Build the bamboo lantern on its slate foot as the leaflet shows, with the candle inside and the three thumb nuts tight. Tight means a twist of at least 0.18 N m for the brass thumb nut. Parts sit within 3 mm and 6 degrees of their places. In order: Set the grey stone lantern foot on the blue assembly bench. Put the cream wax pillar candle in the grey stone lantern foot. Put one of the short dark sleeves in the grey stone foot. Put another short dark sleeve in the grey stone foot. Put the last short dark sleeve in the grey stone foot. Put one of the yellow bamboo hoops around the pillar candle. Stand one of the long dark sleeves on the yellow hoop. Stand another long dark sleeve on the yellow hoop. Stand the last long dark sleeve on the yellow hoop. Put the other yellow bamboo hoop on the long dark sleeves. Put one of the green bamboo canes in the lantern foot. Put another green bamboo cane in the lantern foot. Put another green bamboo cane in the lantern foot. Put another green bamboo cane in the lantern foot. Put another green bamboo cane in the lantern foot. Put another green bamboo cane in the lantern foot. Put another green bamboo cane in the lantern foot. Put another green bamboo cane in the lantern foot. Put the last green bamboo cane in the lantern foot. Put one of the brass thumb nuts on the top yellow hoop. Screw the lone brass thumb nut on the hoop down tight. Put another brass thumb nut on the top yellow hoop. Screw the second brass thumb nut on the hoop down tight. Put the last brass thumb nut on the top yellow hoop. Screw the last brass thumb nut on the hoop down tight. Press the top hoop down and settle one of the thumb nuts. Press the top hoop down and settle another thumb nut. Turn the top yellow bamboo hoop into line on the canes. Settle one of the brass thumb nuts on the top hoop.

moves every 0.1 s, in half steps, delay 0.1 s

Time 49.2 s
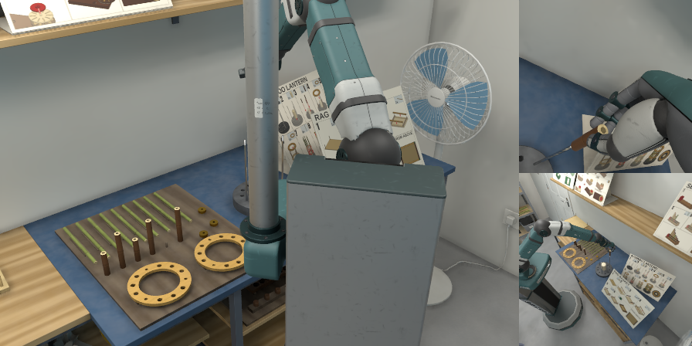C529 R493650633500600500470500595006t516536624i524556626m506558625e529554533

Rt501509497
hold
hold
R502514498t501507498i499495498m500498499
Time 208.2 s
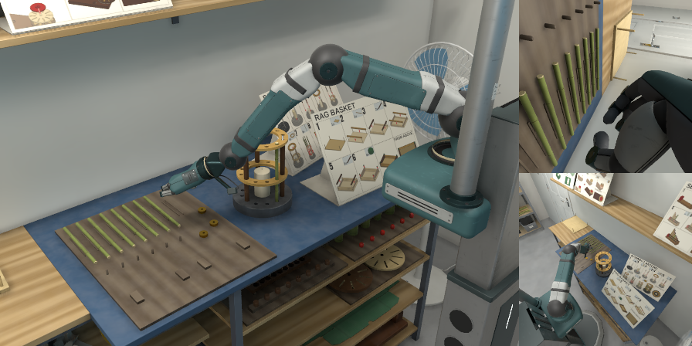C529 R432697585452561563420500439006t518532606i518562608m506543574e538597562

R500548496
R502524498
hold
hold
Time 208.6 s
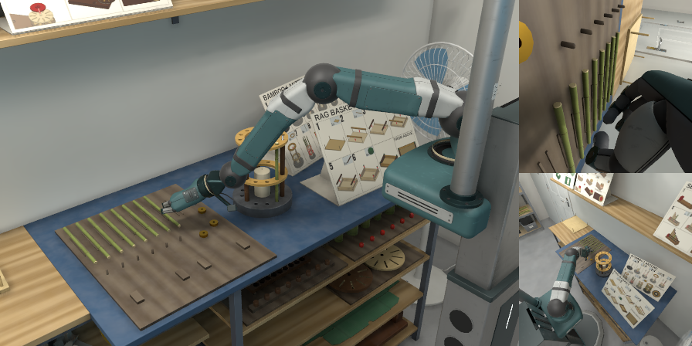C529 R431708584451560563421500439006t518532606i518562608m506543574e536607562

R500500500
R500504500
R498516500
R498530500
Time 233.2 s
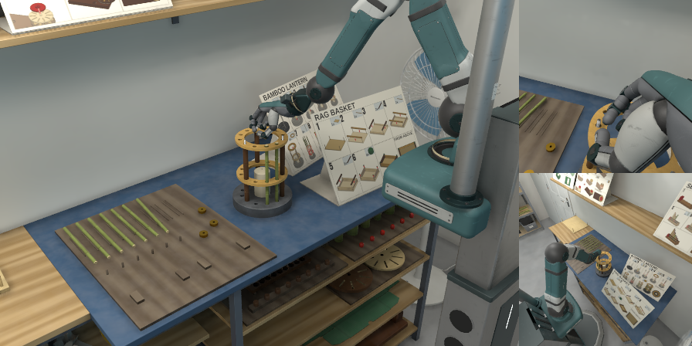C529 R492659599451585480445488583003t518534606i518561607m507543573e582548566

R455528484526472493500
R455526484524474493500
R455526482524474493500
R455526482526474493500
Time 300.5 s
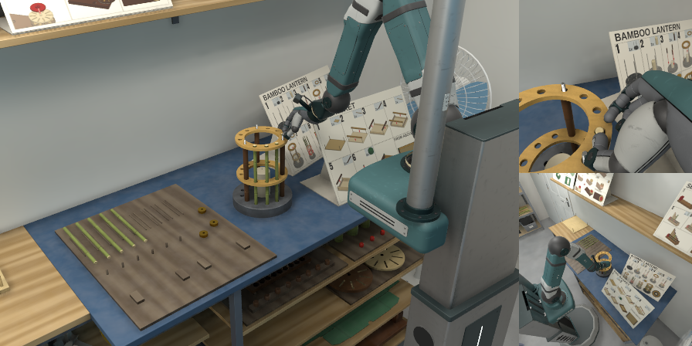C529 R513668621439579498499501600008t518530606i518564608m506543574e572548566

R502432500
R496416498502498500500
R480428491506488494500
R463452482512478489500
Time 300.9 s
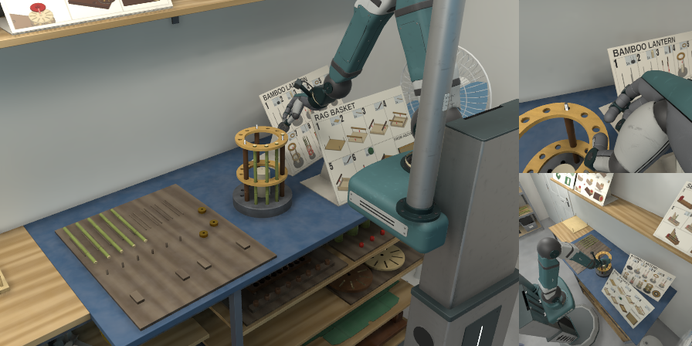C529 R513656621439579499499501600008t518530606i518564608m506543574e580542556

R451484476515472487500
R445506475517470485500
R447518472517468485500
R445518473517468487500
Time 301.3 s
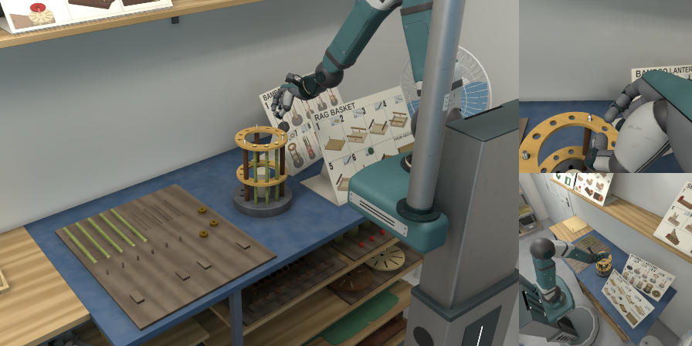C529 R505651617447585496479492597008t518530606i518564608m506543574e580542553

R445518471517470487500
R447520470517470487500
R447520470520470489500
R445518471520470489500
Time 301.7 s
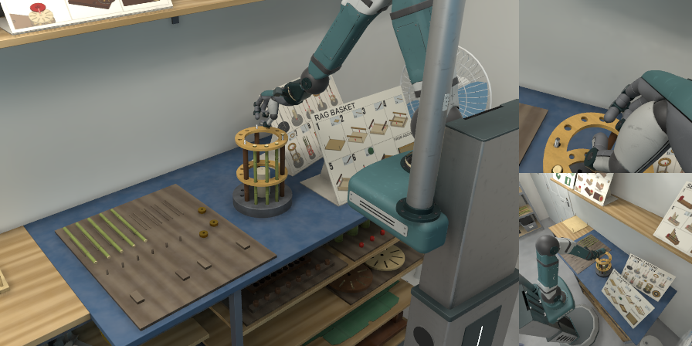C529 R494655611457590497457483588008t518530606i518564608m506543574e573544555

R444520469520470489500
R444520469520470489500i500499500
R446518468522470489500
R446518468522470491500
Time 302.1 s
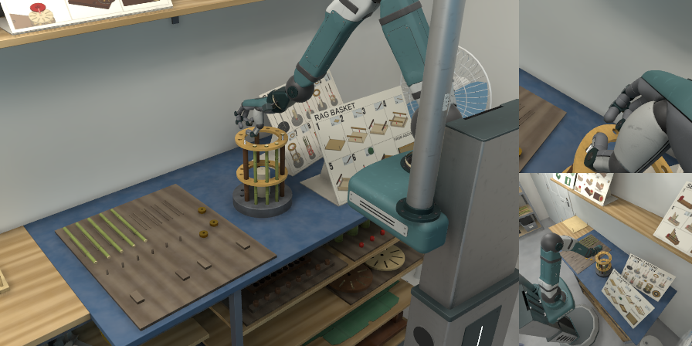C529 R483660606465594501436475573008t518530606i518564608m506543574e565547557

R446520468522470491500
R444520469522472491500
R444520467522472491500t500501500
R444520467522472491500
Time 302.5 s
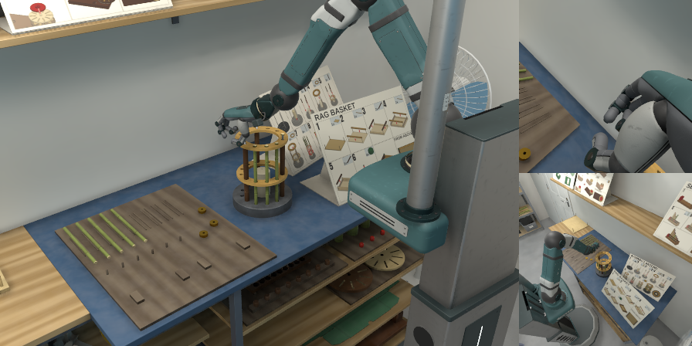C529 R472664600471595510420470553008t518530606i518564608m506543574e558551557

R444520467524472493500
R444522467524472493500
R446522466524472493500i500499500
R446522466526472493500
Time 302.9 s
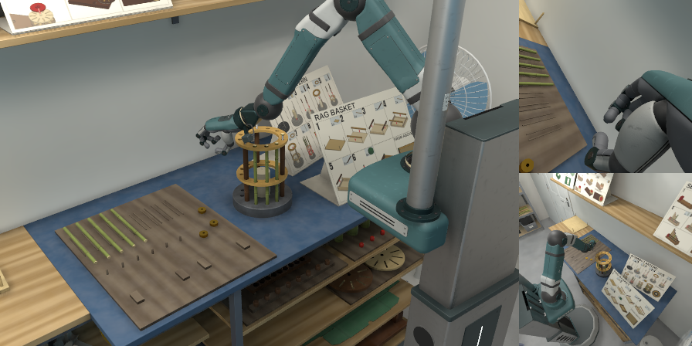C529 R460668594474594520410468529007t518531606i518564608m506543574e549557557

R446522466526472495500
R446522466526472495500
R444522465526472495500
R444522465526474495500
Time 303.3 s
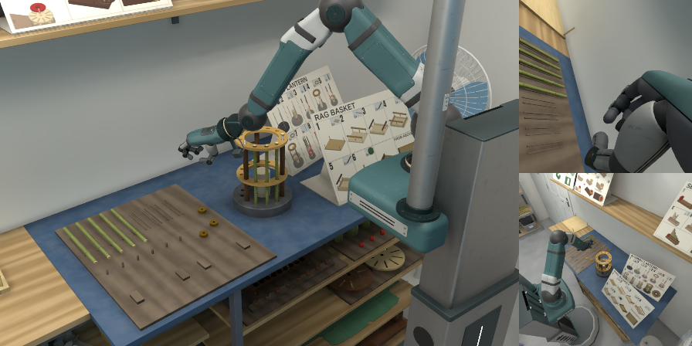C529 R449673588473591533405470504007t518531606i518563608m506543574e541563555

R444524467526474495500
R444524467526474495500
R444524465526474497500t499501500i500499500
R444522465528474497500
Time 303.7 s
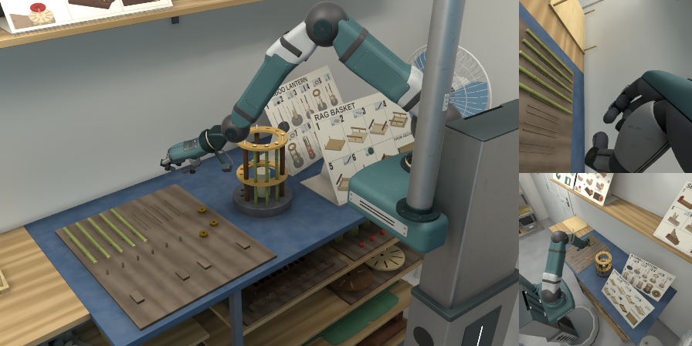C529 R437678581469584544405476480007t518531606i518563608m506543574e534570553

R444524465528474497500
R444526465528474499500
R444528467528474499500
R444534465528476499500
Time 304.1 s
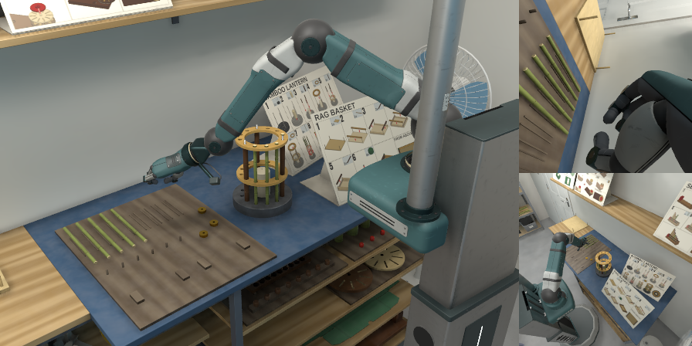C529 R425683575462575554411485458006t517532606i518562608m506543574e527579550

R446552466528476499500
R448572466526478499500
R461586476520484501500
R477586483512490501500
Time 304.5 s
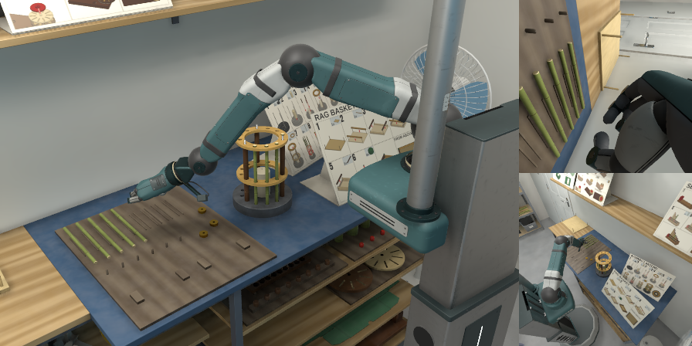C529 R413693568453564561419497441006t517532606i518562608m506543574e519593547

R492568490506494502500
R498546494
R500524498500500500500
hold
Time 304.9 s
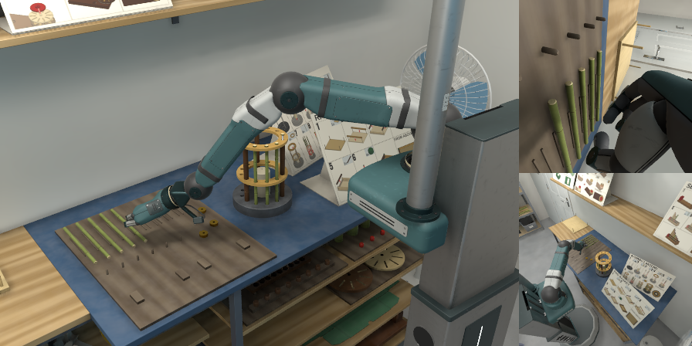C529 R409708566450560562422500437006t517532606i518562608m506543574e515607546

R502500500
hold
R500502498
R500516498
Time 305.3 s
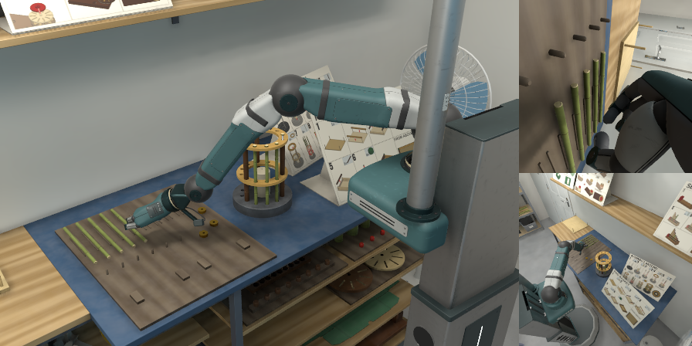C529 R409709566450560562422500437006t517532606i518562608m506543574e515608546

R500530500
R502542500
R502544500
R502538500
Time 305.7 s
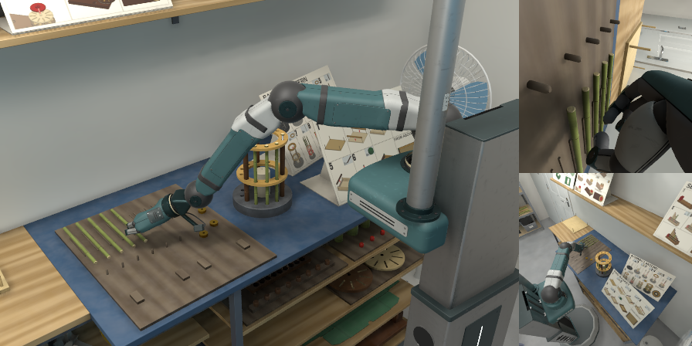C529 R409714566450560562422500437006t517532606i518562608m506543574e514613546

R502526500
R502516500
R502514500
hold
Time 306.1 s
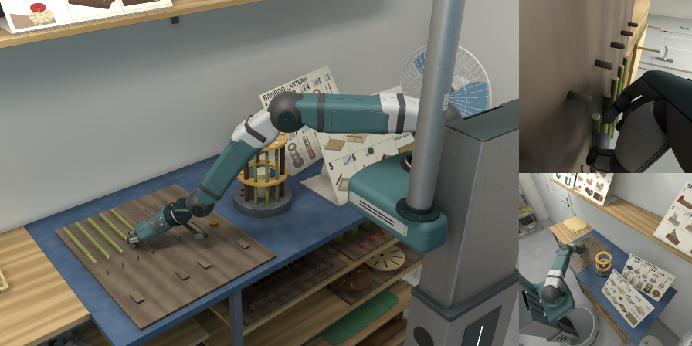C529 R410721566450560562422500437006t517532606i518562608m506543574e514619546

hold
Rt500504500i500495500
R500502500
Ri501495500
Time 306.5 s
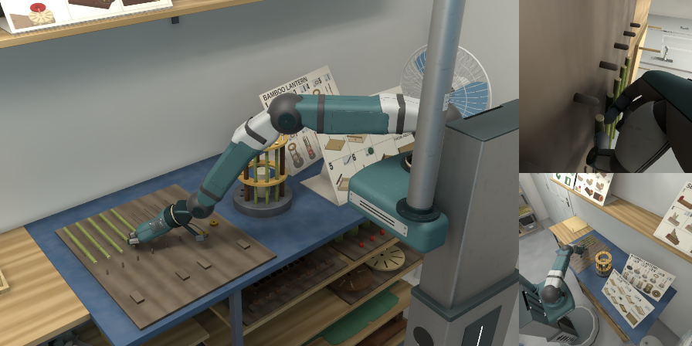C529 R410721566450560562422500437005t517533606i518561608m506543574e514620546

Rt501502500i501495500
Rt500502500i500495500
Ri500495500
Rt500501498i500497498
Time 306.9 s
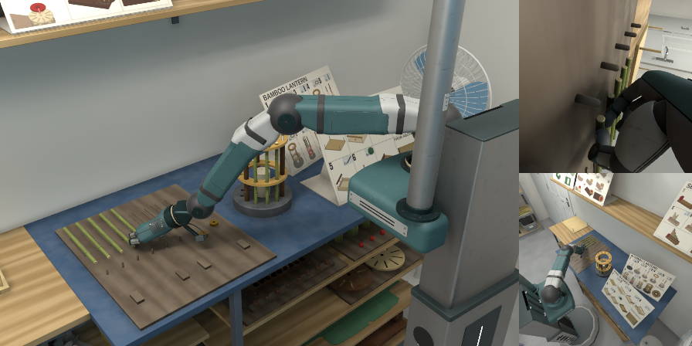C529 R410722566450560562422500437000t518536607i519556609m506543574e514620546

Rt501507495i502491494m500500497
Rt502514491i503487490
Rt502516490i503486489m500500497
Rt502514493i503487492m500500497
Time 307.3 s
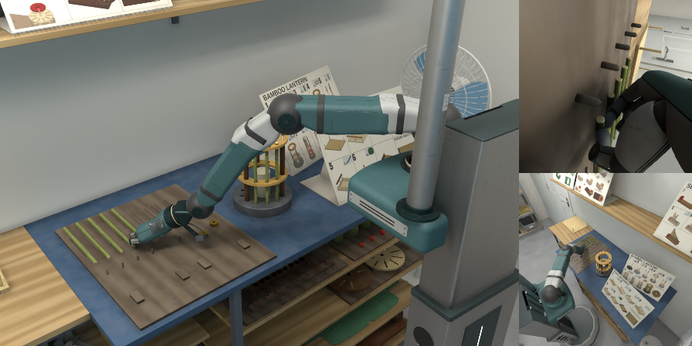C529 R410722566450560562422500437000t517535606i519555608m506543572e514620546

R504500496t501509495i501490494m500500497
R508500492500498500500t501508496i501492495m500500497
R509500488m500500497
R511500487500498500500i502492495m500500497
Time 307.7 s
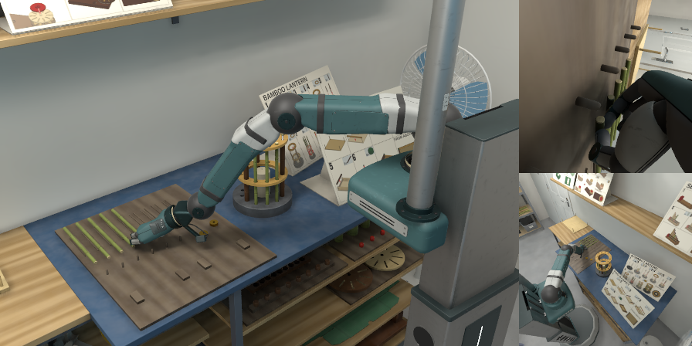C529 R410722565449560562423500437000t517535606i519555608m506543569e514619546

R513500487
R511500487500498500500m500500497
R508500490
R504500494t501506497i501494496
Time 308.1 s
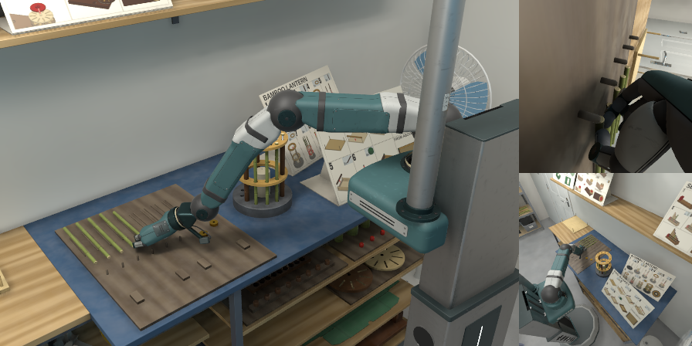C529 R413722562449560561423500436000t517536606i520555609m506543565e514617544

R502500498t500502499i500498499m500500501
Rt500499500i500501500m500500502
Rt500496500i500503500
Rt500494500i500505500
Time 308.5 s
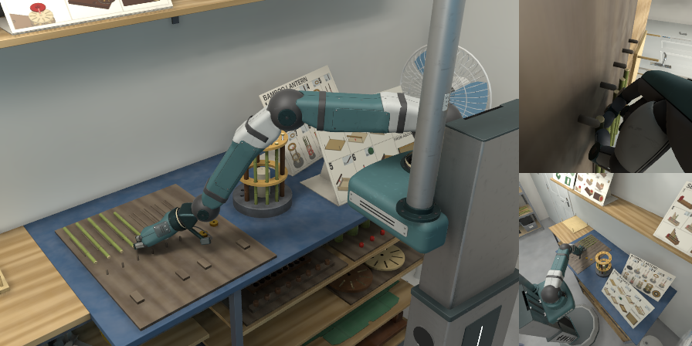C529 R413722562449560561424500435000t517535606i520555609m506543565e514616544

hold
Rt500500501i499505499m500500504
Rt500502500m500500506
R500500500m500500506
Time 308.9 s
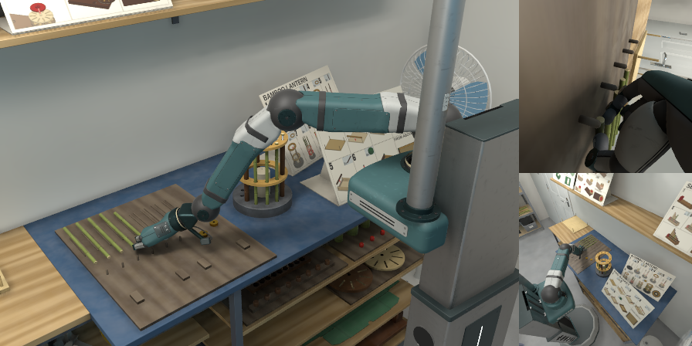C529 R413722562449560561424500435006t517530606i519560608m506543567e514616544

R498504500i499500500m500500504
R496506500m500500503
R498506500
R500504500
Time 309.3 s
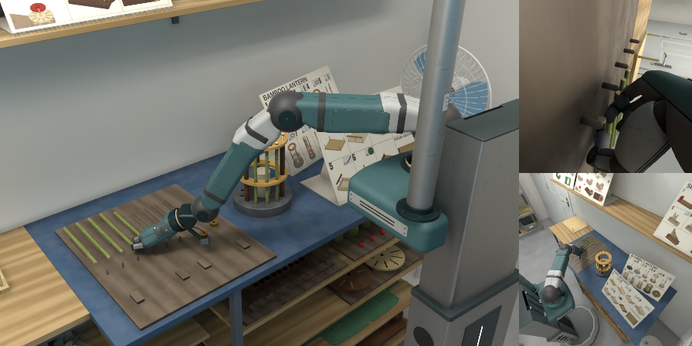C529 R413722562448560561424500435005t517532606i518562608m506543573e514617544

hold
Rt500504500i500495500
hold
Ri501495500
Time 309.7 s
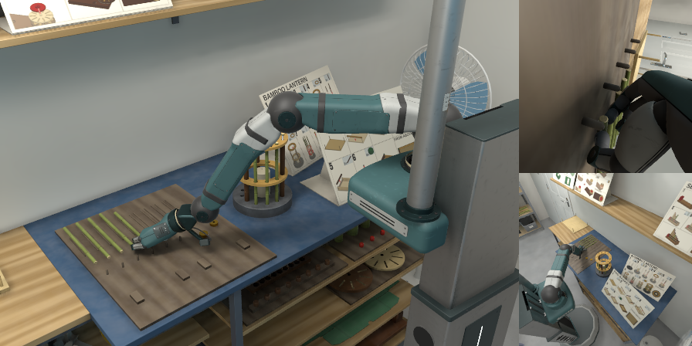C529 R413723562448560561424500435002t517534606i518560608m506543574e514618544

Rt501498500i501495500
Ri501495500
Rt501501499i501497498
Rt501509495i502492494m500500498
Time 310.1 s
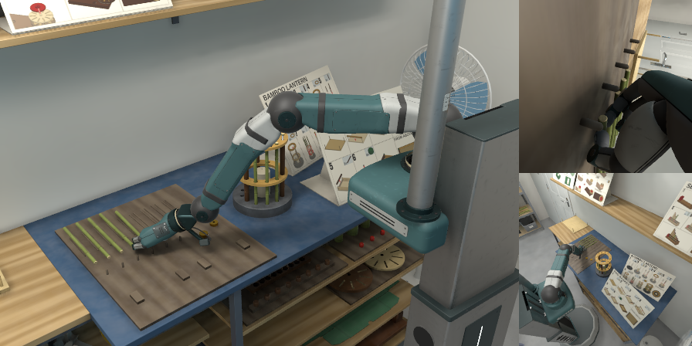C529 R412722561448560561424500435001t518533606i519556608m506543574e514618544

Rt501515492i502488491m500500497
Rt501515491i502487491m500500497
Rt502516492i502485491m500500497
Rm500500497
